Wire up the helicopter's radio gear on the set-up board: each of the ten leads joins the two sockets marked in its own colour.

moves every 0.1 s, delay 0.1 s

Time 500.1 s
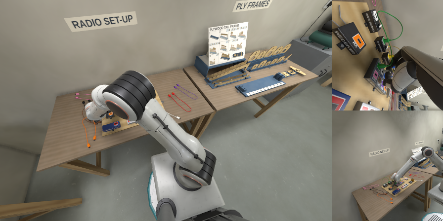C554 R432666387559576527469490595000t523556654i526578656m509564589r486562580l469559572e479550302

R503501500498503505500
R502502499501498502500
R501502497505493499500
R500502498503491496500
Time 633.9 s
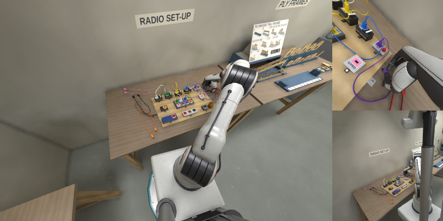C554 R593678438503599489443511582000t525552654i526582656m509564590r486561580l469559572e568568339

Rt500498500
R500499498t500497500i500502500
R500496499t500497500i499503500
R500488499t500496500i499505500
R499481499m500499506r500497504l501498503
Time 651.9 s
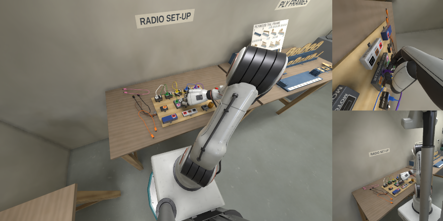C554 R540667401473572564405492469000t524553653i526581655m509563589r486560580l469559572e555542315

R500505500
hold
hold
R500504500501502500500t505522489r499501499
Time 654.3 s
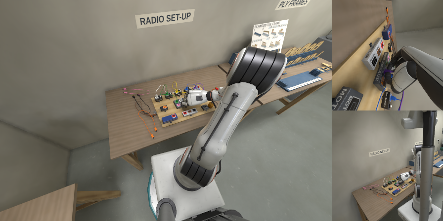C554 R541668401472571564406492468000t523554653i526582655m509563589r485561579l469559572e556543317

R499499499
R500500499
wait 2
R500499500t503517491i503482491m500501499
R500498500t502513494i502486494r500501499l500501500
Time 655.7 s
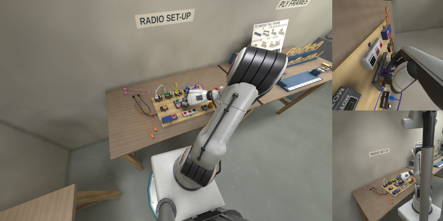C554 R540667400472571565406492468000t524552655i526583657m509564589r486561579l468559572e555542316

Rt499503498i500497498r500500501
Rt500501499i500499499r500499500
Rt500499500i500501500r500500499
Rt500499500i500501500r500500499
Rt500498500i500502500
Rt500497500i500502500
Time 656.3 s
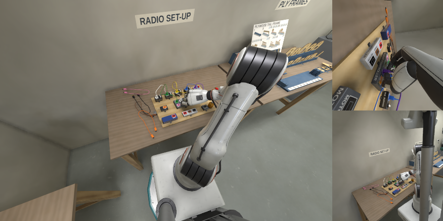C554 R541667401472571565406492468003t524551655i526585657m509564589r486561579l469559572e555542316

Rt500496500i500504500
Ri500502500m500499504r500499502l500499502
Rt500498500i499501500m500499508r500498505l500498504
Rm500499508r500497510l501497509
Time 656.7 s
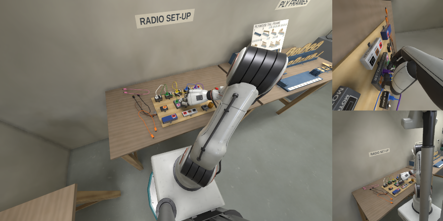C554 R541667400472571564406492468008t524547654i526588657m509564591r486560580l468558573e555542315

Rt500499500m499500509r500497509l501499505
R500499498m499499508r500499503
R501498497m500498506r500500503l501500502
R502496493m500500503r500500503
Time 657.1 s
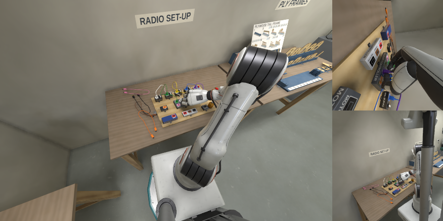C554 R541666400472571564406492468008t524546654i525588657m509562603r486557589l469557579e555542315

R504493488m500500502
R507487483r500500503l500500502
R508481481l500500503
R500478485501499499500
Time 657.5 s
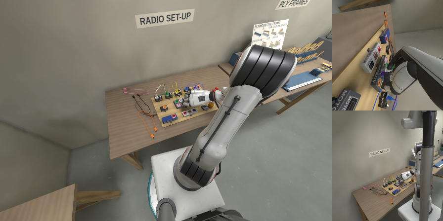C554 R543661393472571565406492468008t524546654i525588657m509561605r486557593l469556583e554538309

R491477492502498498500
R484473493503498498500l501499501
R482468492505499498500
R480466491505501498500
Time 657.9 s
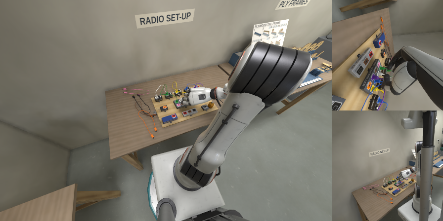C554 R539651390473569567406496466008t524546654i525588657m509561605r486557594l470556584e548534301

R478467492503503499500
R474468494502503500500
R468468495503503502500
R459470498501504504500
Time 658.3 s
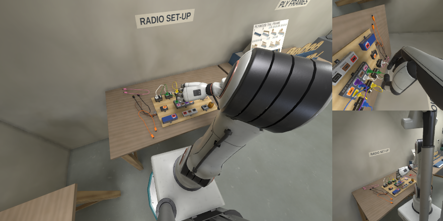C554 R527635387478566572404499471008t524546654i525588657m509561605r486557594l470555585e534528280

R450474502499505506500
R444480506496506509500
R442486508494507511500
R443491510492509512500
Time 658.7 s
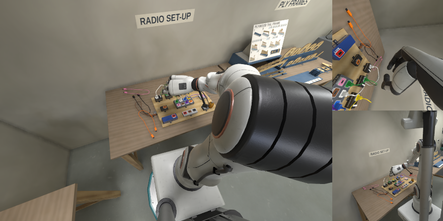C554 R506626389478567571403490480008t524546654i525588657m509561605r486557594l470555585e530528270

R444493511490512512500
R448494511489513512500
R450495510489515512500
R453497510489516511500
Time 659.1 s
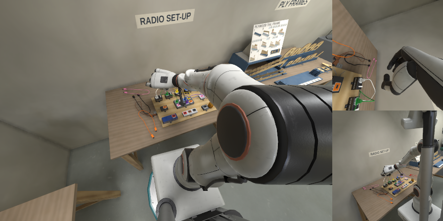C554 R480624394481577561405471507008t524546654i525588657m509561605r486557594l470555585e531528268

R455497510488517510500
R459499512488518509500
R461502513488518508500
R464506514488519508500
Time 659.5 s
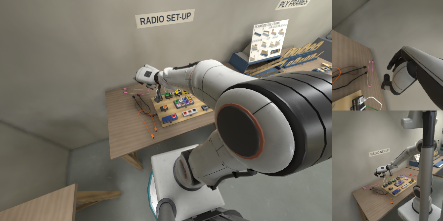C554 R461624398486586549415464539008t524546654i525588657m509561605r486557594l470555585e531528274

R467508516488520507500
R470511517487520505500
R472513518487521504500
R474515520488523504500
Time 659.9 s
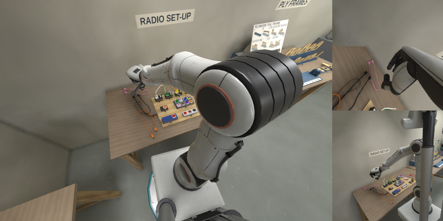C554 R448630404492593536432468566008t524546654i525588657m509561605r486557594l470555585e527528283

R476515520488524503500
R479516522489524503500
R481519522490523502500
R484522521491522502500
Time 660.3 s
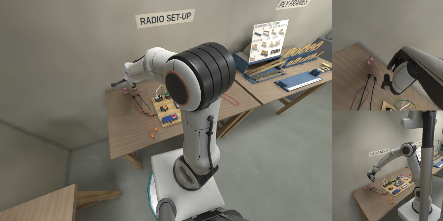C554 R437639412498599517466483592008t524546654i525588657m509561605r486557594l470555585e512534300

R485524521491522502500
R486526521492521502500
R486525520494519501500
R486526519495518501500
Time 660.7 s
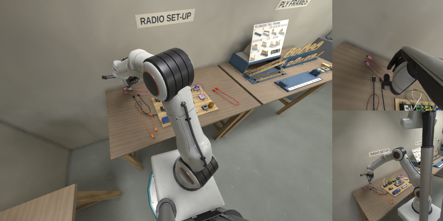C554 R430650420498600504497496600008t524546654i525588657m509561605r486557594l470555585e499544313

R486527520496515502500
R485528520498509501500
R484527520
R487522516
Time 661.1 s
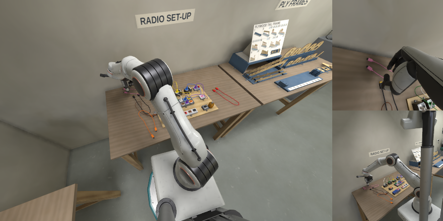C554 R423663428498600499512501599008t524546654i525588657m509561605r486557594l470555585e489557324

R491515511502499501500
R496506505
R500501501
hold
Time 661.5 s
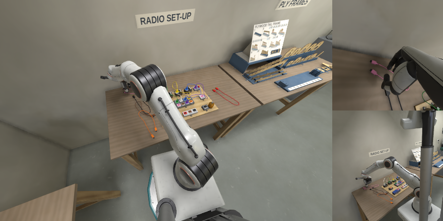C554 R420667432497600500511500599008t524546654i525588657m509561605r486557594l470555585e486561327

hold
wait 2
R502499499
R503498499
hold
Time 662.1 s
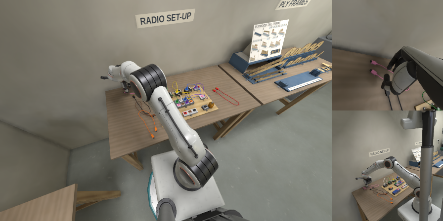C554 R420667432497600500511500599008t524546654i525588657m509561605r486557594l470555585e486561327

hold
hold
R489505499500504500500
R479510498500507500500
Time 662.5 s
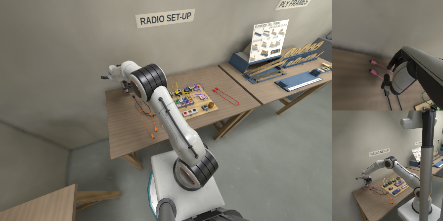C554 R421667432497600501511500599008t524546654i525588657m509561605r486557594l470555585e487560327

R478515497500507500500
R486515499500506500500
R492516499500504500500
R496516499501502500500
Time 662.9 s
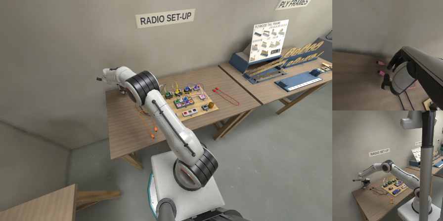C554 R412674431497600500522501598008t524546654i525588657m509561605r486557594l470555585e479571329

R498513499
R499509499
R500504499
hold
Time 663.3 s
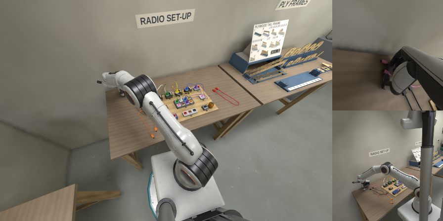C554 R411678431497600501523500597007t524546654i525587656m509561605r486557594l470555585e477573330

hold
R501503498t500505500i500496501
hold
R501503498499500500500
Rt500503500i500496501
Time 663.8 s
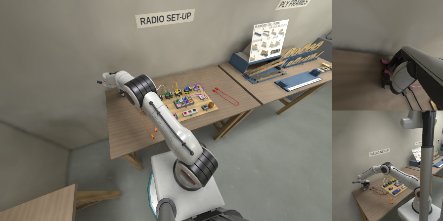C554 R410679431497600501523499597002t524550654i525584656m509561605r486557594l470555585e477573330

Ri500496501
Rt500498500i500500501
Rt500501499i500499499m500500499r500500499l500500499
Rt501504497i501496498m500500496r500500496l501500496
Rt501507497i501494497m500500495
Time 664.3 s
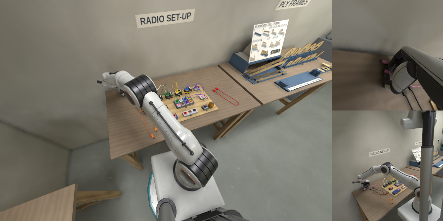C554 R410679431497600501524500597001t524550654i526583656m509561605r486557594l470555584e477573330

Rm500500495r500500496l501501496
R501500498t501506498i501494498m500500495r500500496l501501496
R501497498m500500496r500500496
R501492499t501506498m500500496r500501496l500501497
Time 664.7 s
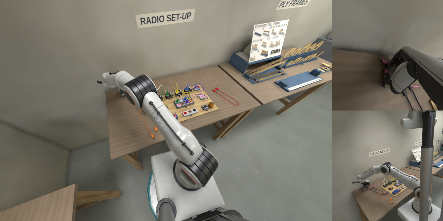C554 R410679431497600501524500597000t525551653i526582655m509562597r486557587l471556578e477573330

R502487499t501507498i501493498m500500496r500501496l500501497
R502482499m500500496r499501496l500501497
R501479499m500501496r499501496l500501497
R501478499t501508497i501492497
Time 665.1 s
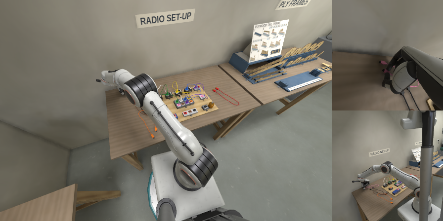C554 R411673431497600501523500597000t525551654i526581656m509562592r486558582l470558575e478570329

R501479500m500502498r500502498l500501498
R501484500
hold
R501497499r499502499l500501500
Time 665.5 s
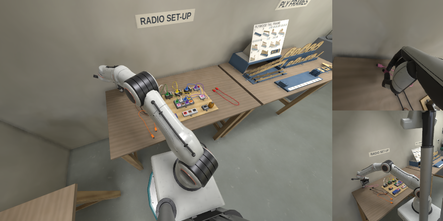C554 R411666431497600501523500597000t525551655i526581657m509564589r486559580l469559572e479568328

hold
hold
hold
R505485499501500501500
R509469499502501502500
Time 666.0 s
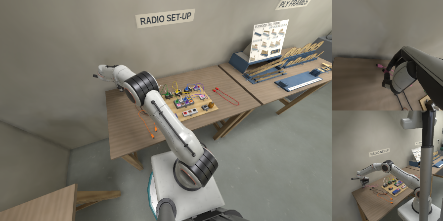C554 R411665431497600501523500597000t525551655i526581657m509564589r485561580l469560572e480567327

R512453500504500503500
R513446500505499503500
R515442501507496502500
R518444501509493501500
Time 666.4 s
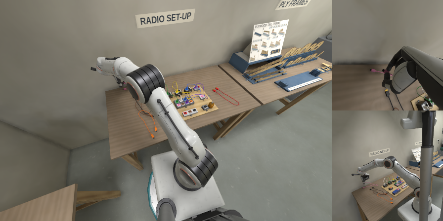C554 R414648431493600506523496597000t525551655i526581657m509564589r485561580l469560572e486557322

R522448503510492500500
R527448506511492500500
R531451508512492499500
R535452510512491499500
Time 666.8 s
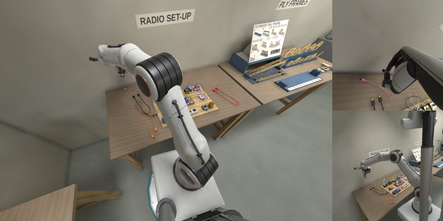C554 R425621435490597523510478597000t525551655i526581657m509564589r485561580l469560572e501541310

R537455511512491498500
R540456512513490497500
R540459512513490497500
R543460513513490496500
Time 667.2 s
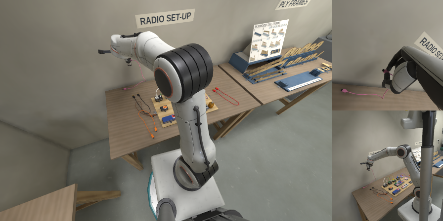C554 R439604440489592537497462592000t525551655i526581657m509564589r485561580l469560572e511535304

R545464513512490495500
R548467514512491494500
R550472514511491493500
R552475515511491491500
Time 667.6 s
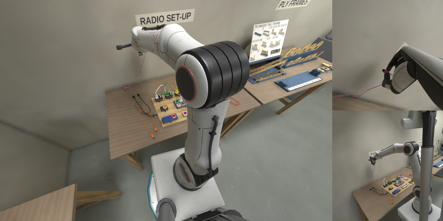C554 R458588447489584553480446582000t525551655i526581657m509564589r485561580l469560572e521531296

R554479516509491490500
R554484515507491490500
R557488513506491489500
R556493507504491488500
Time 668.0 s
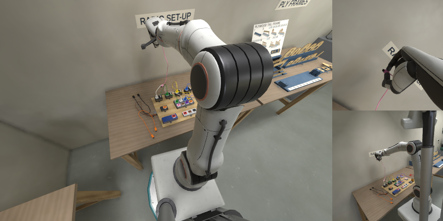C554 R481579455493577563460440569000t525551655i526581657m509564589r485561580l469560572e527530294

R551500492501489487500
R542509475499487487500i502492495
R522516460497485487500
R503521451494482486500
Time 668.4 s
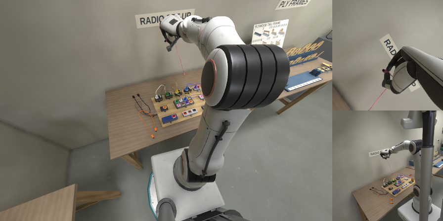C554 R505580450496576564435449556000t525551655i526581657m509564589r485561580l469560572e531529289

R492526448492480486500
R489529449491479487500
R489532452489479488500
R490535455488479488500
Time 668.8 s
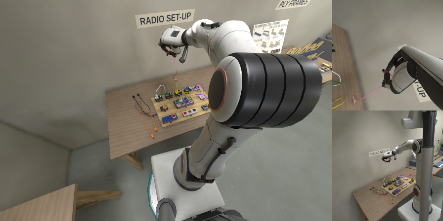C554 R502592428495583556412470536000t525551655i526581656m509564589r485561580l469560572e532528282

R490538458487479489500
R490540460485480489500
R491543462484480490500
R492544463484480491500
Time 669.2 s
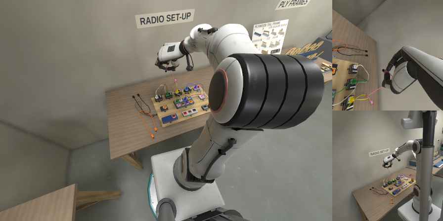C554 R499607411496591541402489514000t525551655i526581656m509564589r485561580l469560572e531528284

R492545465484480492500
R492546467483481492500
R492549469482482493500
R493550472482484494500
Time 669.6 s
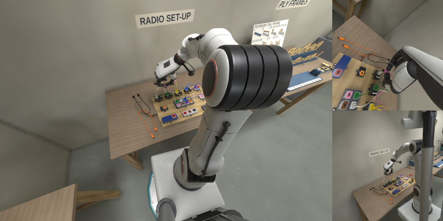C554 R497630392501599515402504482000t525551655i526581656m509564589r485561580l469560572e530531299

R495552476483488496500
R497553481484492497500
R499550485486496498500
R500544488488499499500
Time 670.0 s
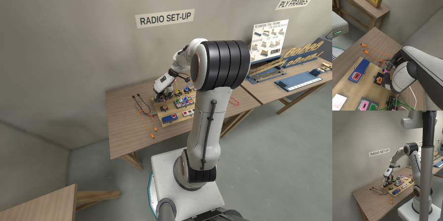C554 R496651382507600493406504466000t525551655i526581656m509564589r485561580l469560572e528537313

R501535490491501500500
R500523494495501500500
R500510497
R500502499
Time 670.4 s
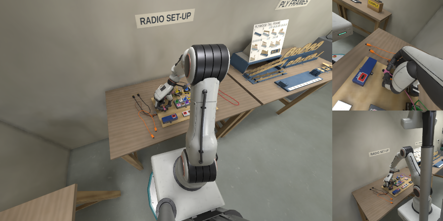C554 R496666377508597479406500465000t525551655i526581656m509564589r485561580l469560572e527544325

R501499499
hold
R500500499
R500505497t501507497i501493496
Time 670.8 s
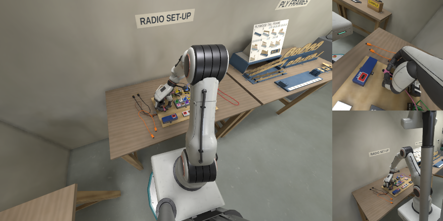C554 R496667377508598479406500465000t525551655i526581656m509564589r485561580l469560572e527544325

R501511495
R501511496i501494497
R501508498t501506498
R500506500
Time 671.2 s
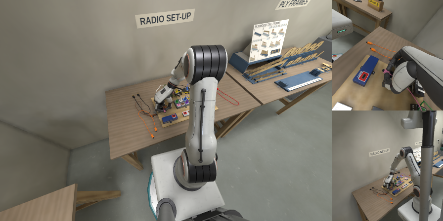C554 R496671376508597479406500465000t525551655i526581656m509564589r485561580l469560572e527545326

R500506501
R499505502
R499504503
R500504502
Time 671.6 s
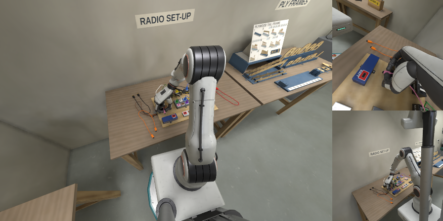C554 R496673377508598479406500465000t526551655i526580656m509564589r485561580l469560572e527546328

R500505501
R500506501
hold
R500505500
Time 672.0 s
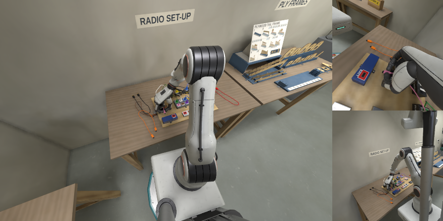C554 R496674377508598480406500465000t526551655i527580655m509564589r485561580l469560572e527546328

hold
hold
R501504501t499503499i500498500
R501502500499500500500t500500501i500499500
Rt500499500i500501500
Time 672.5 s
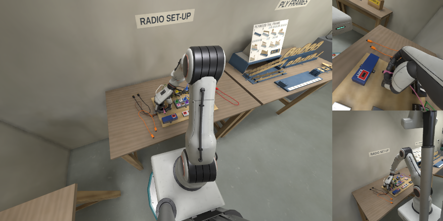C554 R496674377508598480406500465000t526551655i527580655m509564589r485561580l469560572e527546328

R501503501499500500500t500499500
R501504501
R501504501
hold
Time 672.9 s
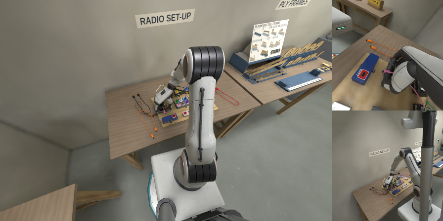C554 R496675377508597479406500465002t528550654i527582655m509564589r485561580l469560572e527546329

hold
Rt497499501i500498500
hold
Rt496504499i499499500m500498516r500496514l501496512
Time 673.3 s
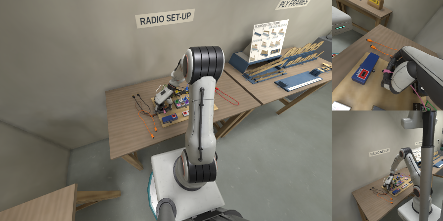C554 R496675377508597479406501465002t528550655i526582655m509564589r485561580l469560572e527546329

Rt498513494i501491496m500498512r500497511l502496509
Rt500521489i503484491m500500505r500499504l501499504
R500501500t500523488i504481489m500500496r500501496l501501496
Rm500500496
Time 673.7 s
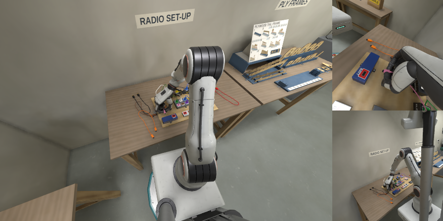C554 R496675377508597479406501465000t527552653i526581655m509562599r486558588l470557580e527546329

R500498499i504481490m500500496r500501496l501501497
R500494499m500500496r500501496l500501497
R501488497m500500496r500501496l500501497
R502482496m500500496r500501496l500501497
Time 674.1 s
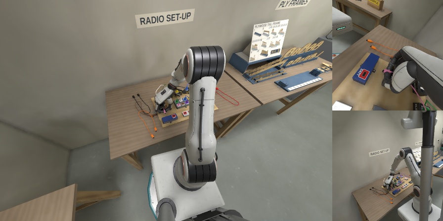C554 R497673377508597479406500465000t526553654i526582655m509562594r486559583l469558575e527546328

R502476496
R503471499501500501500m500501497r500502498l500501498
R507468502506500502500
R512468504511500504500
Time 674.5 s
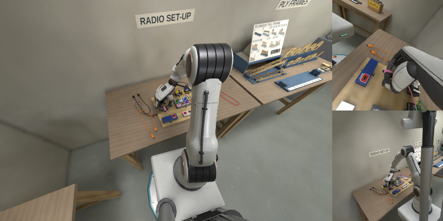C554 R498661377506598483406500465000t525553654i526582655m509563589r486561580l469559572e529540319

R517474505515500505500
R521481508519499506500
R523489509520499507500
R523494509519500507500
